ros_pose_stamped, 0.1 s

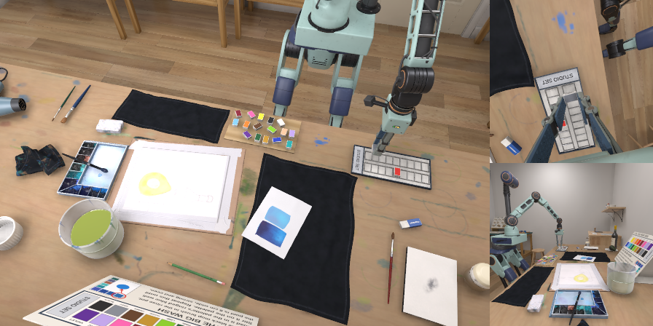R 462 241 68, -1 0 -100, -100 -3 1, 29. Base. Camera 1176 5 936, -52 -16 -84, -26 97 -2
pose: {position: {x: 0.4616, y: 0.2408, z: 0.0683}, orientation: {x: 0.718, y: -0.696, z: -0.003, w: 0.003}}
gripper: {position: 0.0290}
base: {forward: 0.0000, left: 0.0000, turn_left: 0.000}

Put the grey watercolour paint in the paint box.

pose: {position: {x: 0.4651, y: 0.2523, z: 0.0533}, orientation: {x: 0.710, y: -0.704, z: -0.005, w: -0.001}}
gripper: {position: 0.0192}
